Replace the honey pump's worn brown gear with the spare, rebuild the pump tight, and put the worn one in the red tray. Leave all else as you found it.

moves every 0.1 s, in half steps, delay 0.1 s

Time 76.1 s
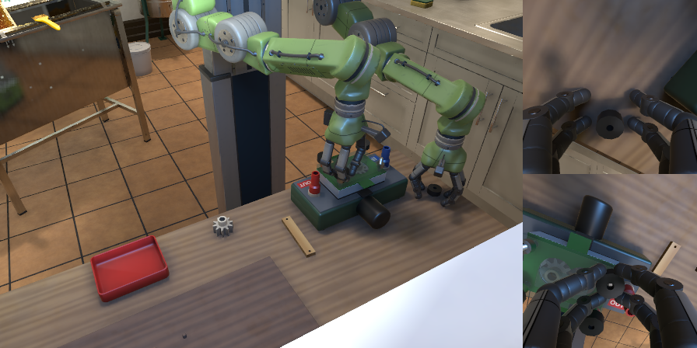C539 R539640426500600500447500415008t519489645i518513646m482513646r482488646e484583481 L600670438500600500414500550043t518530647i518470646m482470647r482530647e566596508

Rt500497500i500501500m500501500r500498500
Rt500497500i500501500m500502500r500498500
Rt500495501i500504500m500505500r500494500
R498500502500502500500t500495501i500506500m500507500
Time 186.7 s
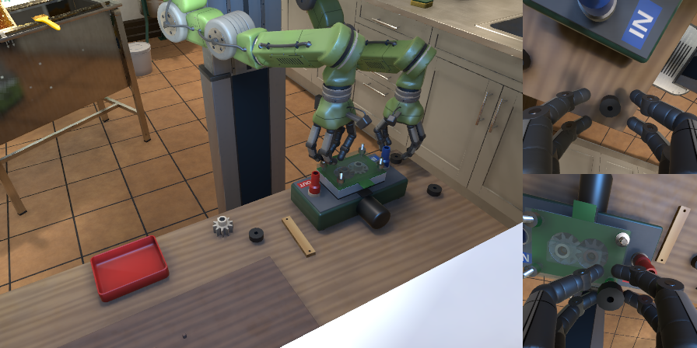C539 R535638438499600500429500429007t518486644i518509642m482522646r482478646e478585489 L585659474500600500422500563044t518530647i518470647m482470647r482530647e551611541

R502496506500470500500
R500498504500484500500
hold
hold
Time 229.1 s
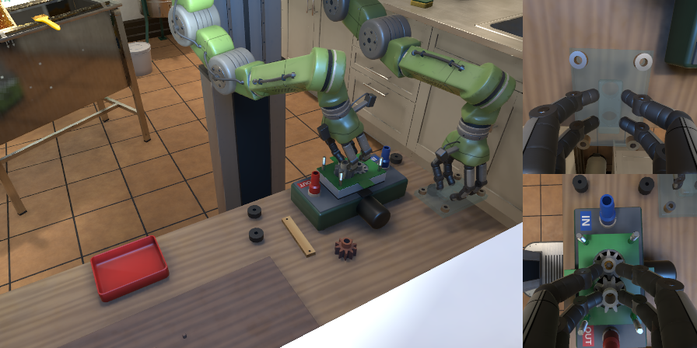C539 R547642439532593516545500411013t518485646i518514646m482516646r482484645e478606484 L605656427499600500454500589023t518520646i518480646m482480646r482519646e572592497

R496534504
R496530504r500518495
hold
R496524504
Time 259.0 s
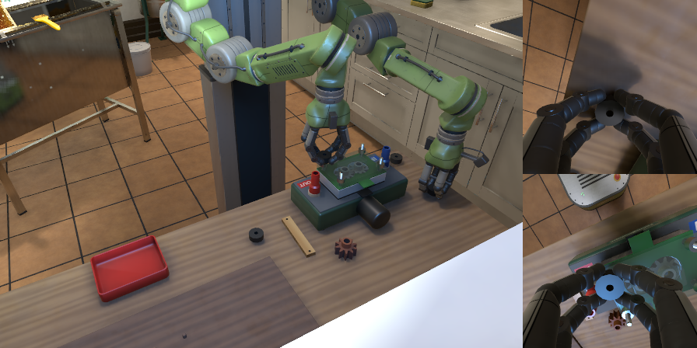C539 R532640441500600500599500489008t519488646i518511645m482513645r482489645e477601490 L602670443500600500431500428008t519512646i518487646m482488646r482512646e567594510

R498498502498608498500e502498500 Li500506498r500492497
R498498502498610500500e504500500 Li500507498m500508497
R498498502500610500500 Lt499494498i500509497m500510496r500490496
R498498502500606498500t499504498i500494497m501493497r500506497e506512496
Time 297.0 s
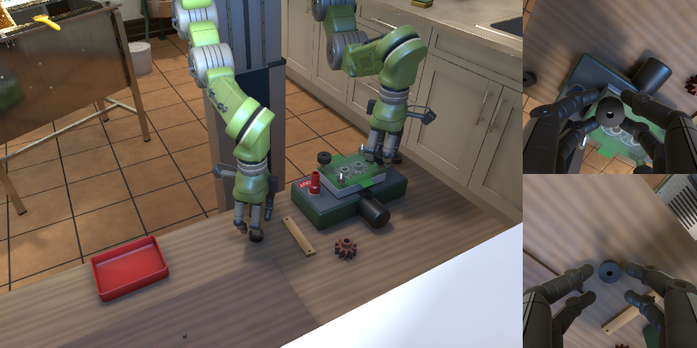C539 R491660407500600500525500597034t518475646i518525646m482525646r482475646e466599480 L564641438500600500458500409024t518520646i518480646m482480646r482521647e552604510

R500500504500416500500 L500498504500406500500
R500498502498406500500 L500498502500394500500
R500498502498402500500 L500498502500392500500
R500498502500402500500 L498498502500392500500
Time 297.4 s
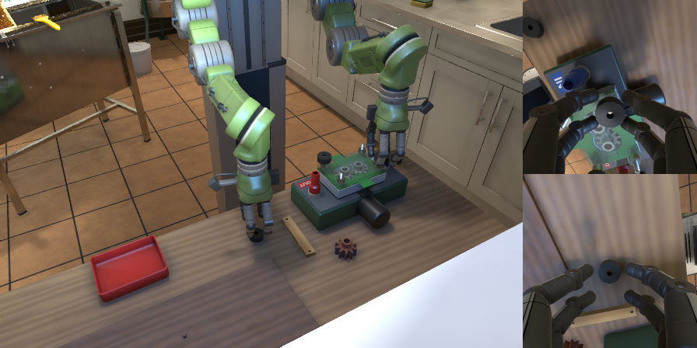C539 R491660407500600500462500593034t518475646i518525646m482525646r482475646e466597481 L564641438500600500527500404025t518521646i518480647m482479647r482521646e552600511

R500500502500404500500 L500498502498394500500
R500498502500404500500 L500498502498394500500
R498498504500402500500 L500498502500392500500
R500498502500402500500 L498498504500392500500
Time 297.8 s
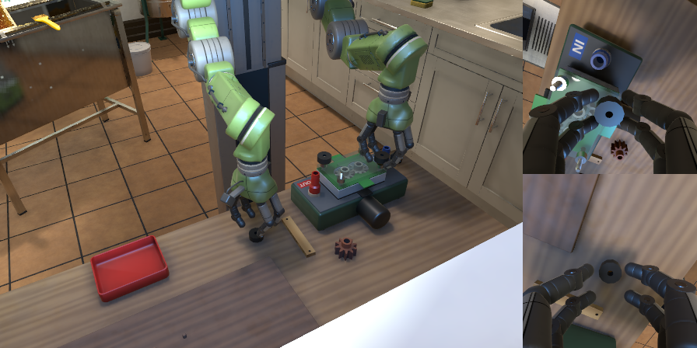C539 R491660407500600500410500544034t518475646i518525646m482525646r482475646e466595481 L564641438500600500588500453025t518521646i518480647m482479647r482521646e552596513

R500500502500404500500 L500498502500392500500
R500498502498404500500 L500498502500392500500
R500498502500404500500 L500496502498394500500
R500498502500414500500 L500498504498394500500
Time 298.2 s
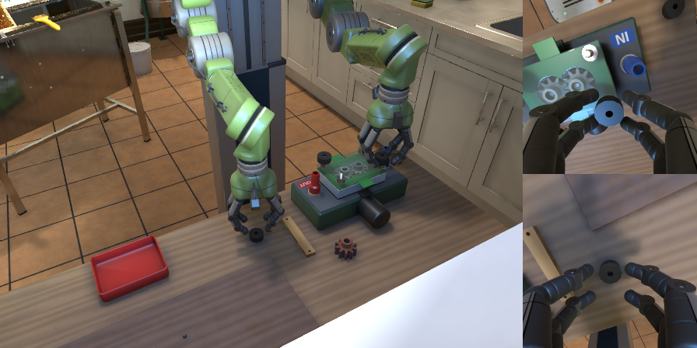C539 R491660407500600500404500473034t518475646i518525646m482525646r482475646e466593480 L564640438501600500595499532025t518521646i518480647m482479647r482521646e552592513

R500498502500430500500 L500500504500392500500
R498498504500458500500 L500498502500392500500
R498498502500484500500 L500498502500392500500
R500498502e502488498 L498498502498392500500e500490498
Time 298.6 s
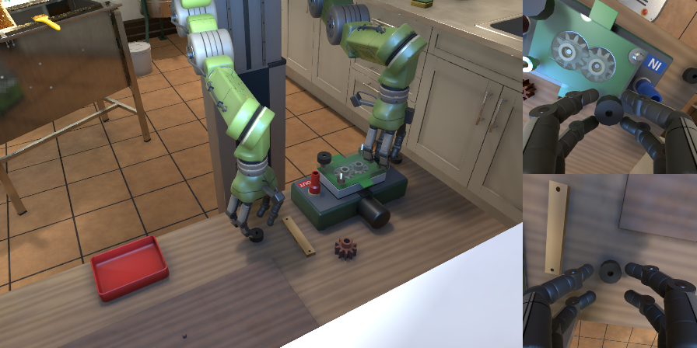C539 R491660407500600500424500435034t518475646i518525646m482525646r482475646e466591480 L564640438501600500543499590025t518521646i518480647m482479647r482521646e551587514

L500498502498392500500
L500498502498392500500
L500498504500392500500
L500498502500394500500
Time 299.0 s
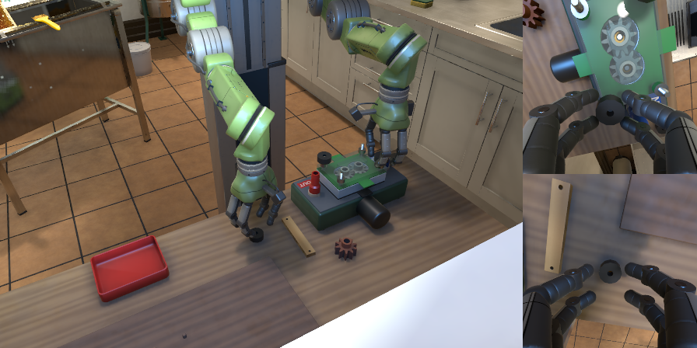C539 R491660407500600500424500435034t518475646i518525646m482525646r482475646e466590480 L564640438501600500464500593025t518521646i518480647m482479647r482521646e551584514

L500498502498394500500e500492500
L500498502498392500500e500504500
L498498502500392500500i500501500m500501500r500499500
L500498502500392500500t500496500i500505500m500505500r500495500e500494498
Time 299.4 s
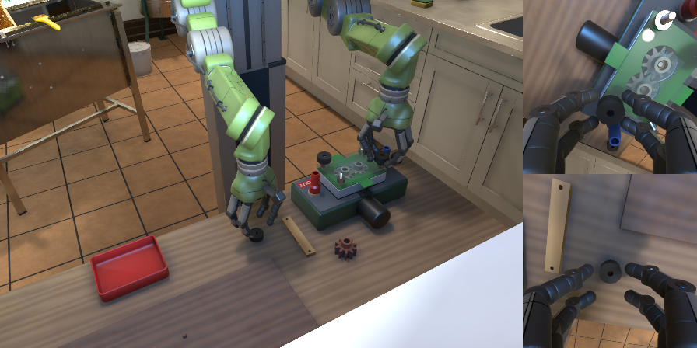C539 R491660407500600500424500435034t518475646i518525646m482525646r482475646e466590480 L564640438500600500408500539025t518521646i518480647m482479647r482521646e551583514

L500496502498392500500e500502500
L500498504498404500500i500505500m500505500r500495500
L500498504500422500500t500496500i500504500m500505500r500495500
L500500504500452500500t501500500i500502499m500502499r500499499
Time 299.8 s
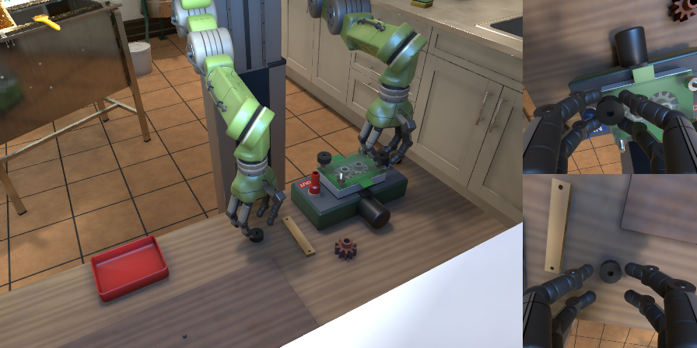C539 R491660407500600500424500435034t518475646i518525646m482525646r482475646e466591480 L564640438500600500406500466016t518517646i518484647m482484647r482516646e551581515

L500500502500480500500t500496499i500507498m500507498r500494498
Lt500493497i500511495m500511495r500490496
L500498502t500494498i500508497m500509497r500492497
hold
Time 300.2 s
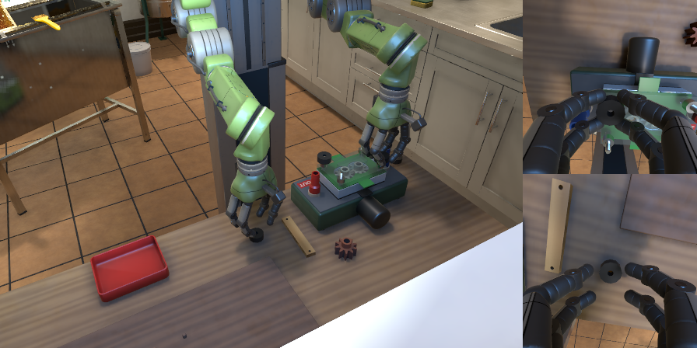C539 R491660407500600500424500435034t518475646i518525646m482525646r482475646e466591480 L564640438500600500412500452009t518515646i518489645m482487646r482513645e551581515

Li500505499
hold
L500496502i500505498
hold
L500496502
hold
Lt500495498i500506497m500509496r500493497
R498502502 L500496502500508500500t500493498i500508497m500511496r500491497
R498512502 L500496502500532500500t500493497i500509496m500511495r500490496
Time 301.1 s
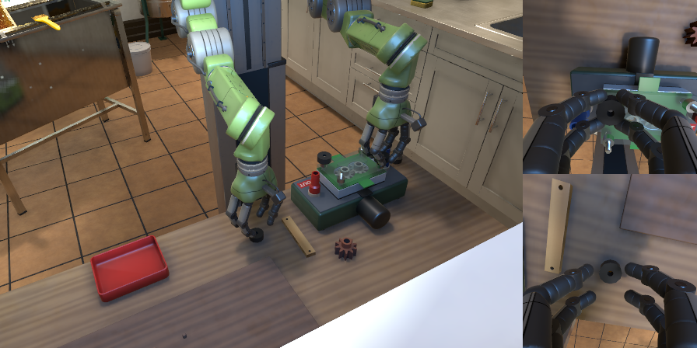C539 R491660407500600500424500435034t518475646i518525646m482525646r482475646e466591480 L564640438500600500412500453009t519514646i518489645m482487646r482513645e551581515

R500520502 L500496502500560500500
R500530504 L500496502500586500500r500489496
R500534504498498500500 L500496502500600500500
R500530502 L500496502500606500500
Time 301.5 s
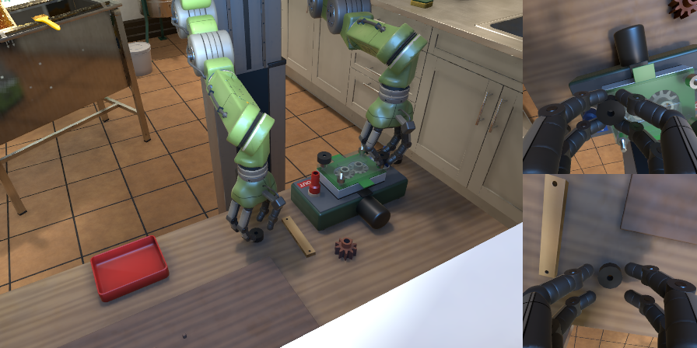C539 R491666407500600500424500435034t518475646i518525646m482525646r482475646e466593480 L564640438500600500400500502008t519513645i518489645m482489645r482512645e551583515

R500520502t500503500i500496500m500496500r500503500 L498496502500608500500
Rt500509500i500491500m500491500r500509500 L498496502500608500500
Rt500511500i500489500m500489500r500511500 L500496504500608500500
Rt500502499i500496499m500496499r500503499 L500496504500608500500
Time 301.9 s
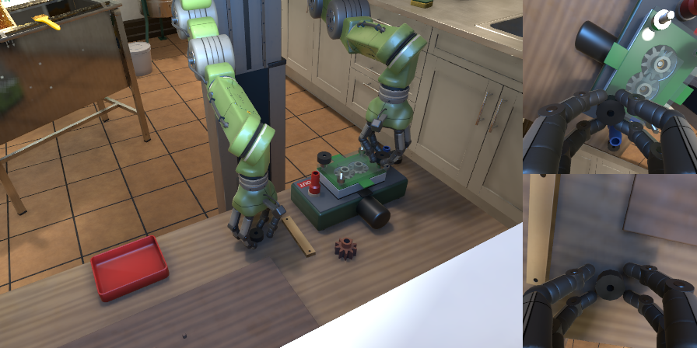C539 R491670407500600500424500435024t518480646i518520647m482520647r482479646e466595480 L564640438501600500432500573008t519513645i518489645m482488645r482512645e551587514

Rt501500500i500499500m500499500r500500501 L500496504500608500500
Rt500503500i500497500m500497500r500503500 L500496504500608500500
Rt500504500i500496499m500496499r500504499 L500496504502610500500
Rt500499500i500500501m500500501r500501500 L500496504502610500500
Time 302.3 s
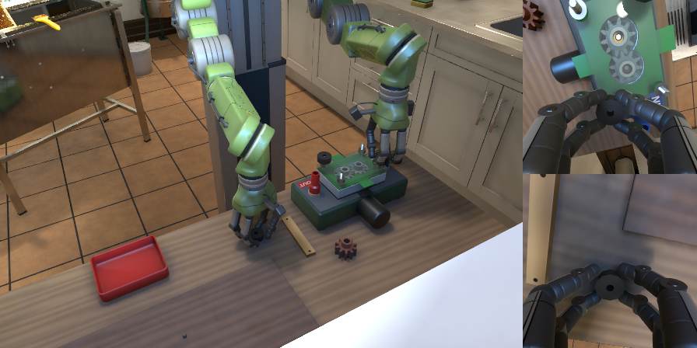C539 R491670407500600500424500435016t519484646i518516646m482516646r482483647e466595480 L564640438500600500506500600008t519513645i518489645m482488645r482512645e551590514

Rt500499500i500501500m500501500r500500501 L500496504500608500500
Rt500503499i500496499m500496499r500504499 L500496504500608500500
Rt500508498i500490496m500490496r500510496 L500496504500608500500
Rt500499501i500500501m500500501r500501500 L500496504500608500500
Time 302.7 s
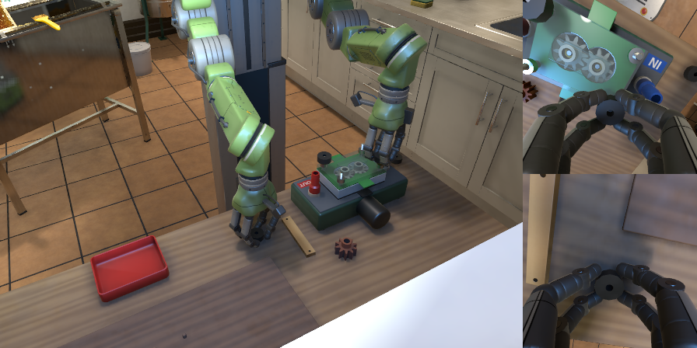C539 R491670407500600500424500435012t519485646i518514646m482514646r482486646e466595480 L564640438500600500577500564008t519513645i518489645m482488646r482512645e552593513

Rt500499500i500500501m500500501r500501500 L502496504500608500500
Rt500503499i500495499m500495499r500505499 L502496504500608500500
Rt500507497i500489495m500489495r500511496 L502496504500608500500
Rt500505498i500492496m500492496r500508497 L502496504500606498500
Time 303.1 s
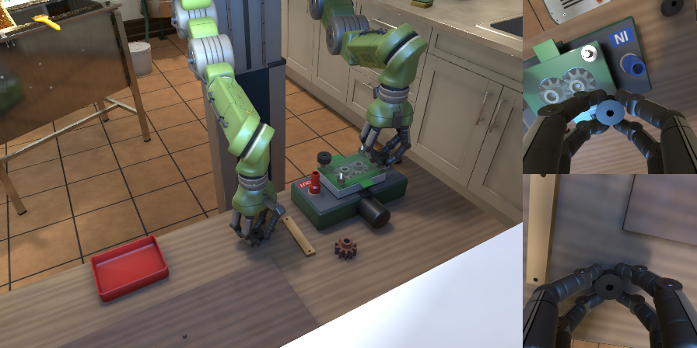C539 R491670407500600500424500435010t519486646i518512646m482513646r482487646e466595480 L564640438500600500599500489008t519513645i518489645m482488646r482511645e552597513

L502496504500608498500
Ri500494498m500494498r500508497 L502496502500608500500
L502496502500608500500
L502496504500608500500e502502496
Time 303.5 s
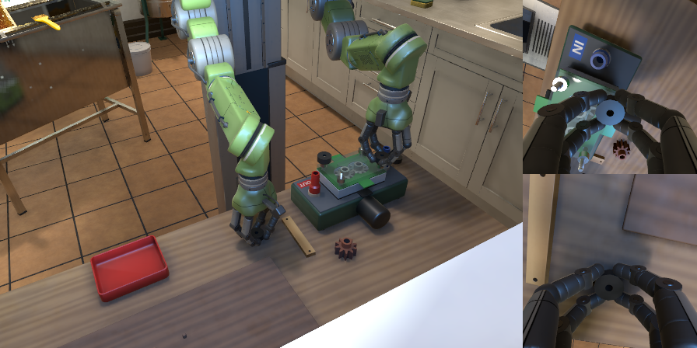C539 R491670407500600500424500435009t519487645i518512645m482512645r482488646e466595480 L564640438500600500561500421008t519513645i518489645m482488646r482511645e552600512

R500500502t500504498i500493497m500493497 L502496502500608500500
Rt500505498m500492497r500509496 L502496502500608500500e500498496
Ri500492497 L502496502500602498500t499497499i501507497m501507497r501493497
L502496502500586500500t500499500i500502500m500502500r500498500
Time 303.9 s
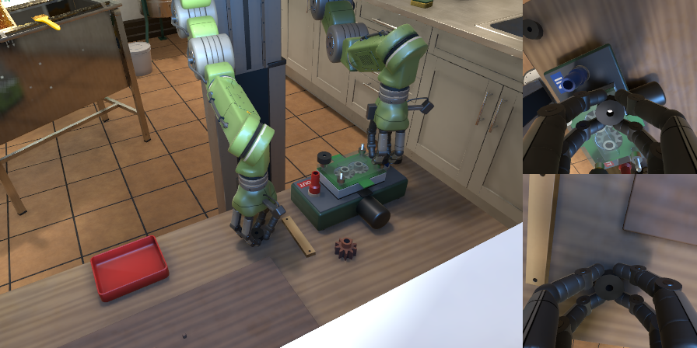C539 R491670407500600500424500435009t519487645i518512645m482512646r482488646e466594480 L564640438500600500485500401008t519513645i518489645m482488646r482512645e552600511

L500496502500564500500t500501500i500499500m500499500r500501500
Rm500491497 L500496502500534500500t500501500i500498500m500499500r500501500
Rr500510496 Lt500502499i500498499m500498499r500502499
Rt500505498i500491496 Lt500503500i500498500m500497500r500502500
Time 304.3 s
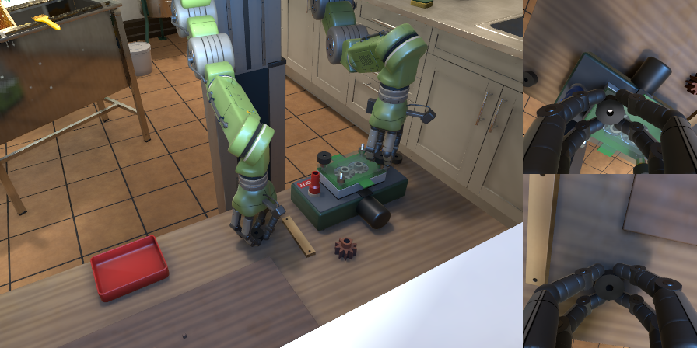C539 R491670407500600500424500435008t519487645i518512645m482512646r482488645e466594480 L564640438500600501448501414012t519514646i518486646m482486646r482514646e552601511

Rt500506498m500491496 Lt500504500i500497500m500496500r500504500
L500500504498494500500t500502500m500496500r500504500
Rm500490496r500511496 L500500504498472500500m500498500r500503500
L500500502500446500500t500502500i500497500m500497500r500503500
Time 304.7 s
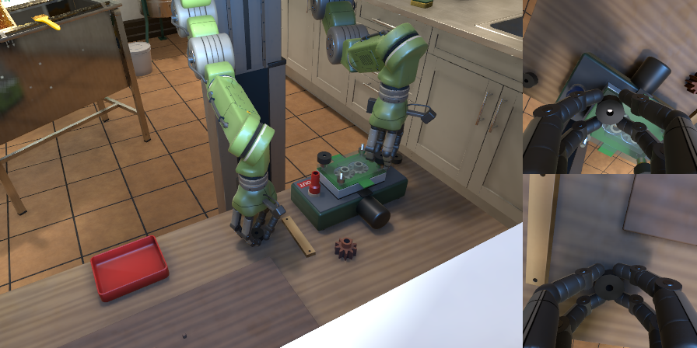C539 R491670407500600500424500435008t519487645i518511645m482512645r482488645e466594480 L564640438500600500452500412018t519518645i518484646m482482646r482517646e552601511

L500498502500420500500t500503501i500496501
Rr500511495 L500498502500402500500m500498501r500502501
L500498504500394500500t499502501m500498501
L500498504500392500500
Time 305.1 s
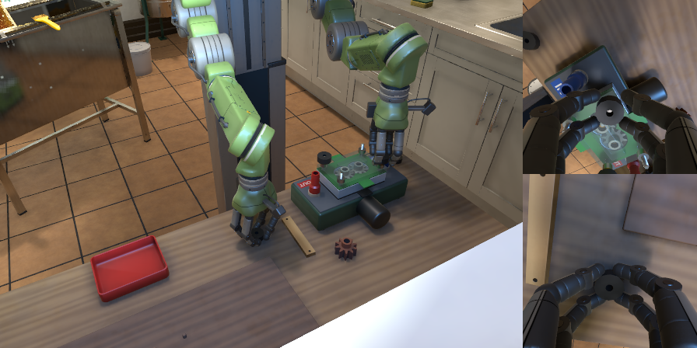C539 R491670407500600500424500435008t519487645i518511645m482512645r482488646e466594480 L564640438501600500513500401024t519520646i518480646m482480646r482520646e552597512

L500500502500392500500i500499500r500501500
L498500502498392500500
L498498502498392500500
L500498502500394500500
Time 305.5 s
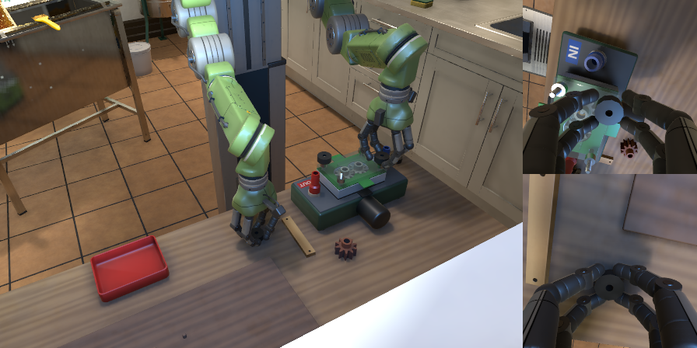C539 R491670407500600500424500435008t519487645i518511645m482512645r482488645e466594480 L564640438500600500581500441025t518521646i518479647m482479647r482521647e552593513

L500498502500394500500
L500498504500392500500
L500498504500392500500
L500498502498392500500
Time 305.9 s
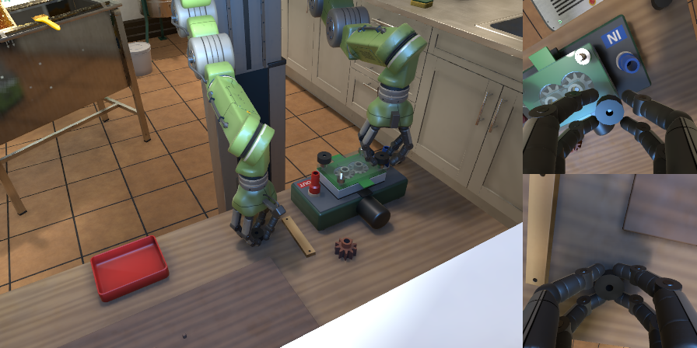C539 R491670407500600500424500435008t519487645i518511645m482512645r482488645e466594480 L564640438501600500598499518026t518521646i518479647m482479647r482521647e551589514

L500500502498392500500
L500500502500392500500e500490498
L500498502500392500500
L500498502500392500500
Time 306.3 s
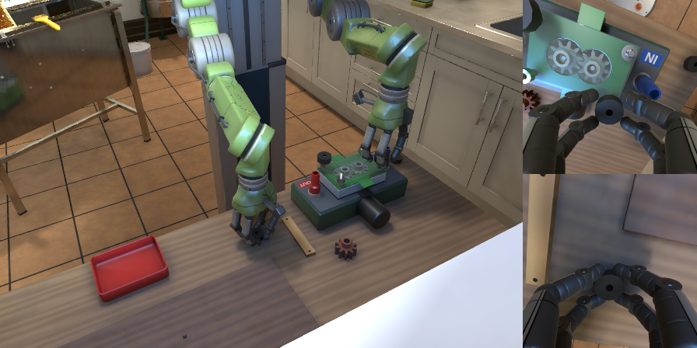C539 R491670407500600500424500435008t519487645i518511645m482512645r482488645e466594480 L564640438501600500555499583026t518521646i518479647m482479647r482521647e551586514

L500498502498392500500
L500498502498392500500
L500498504500394500500e500494500
L500498504500392500500e500502498
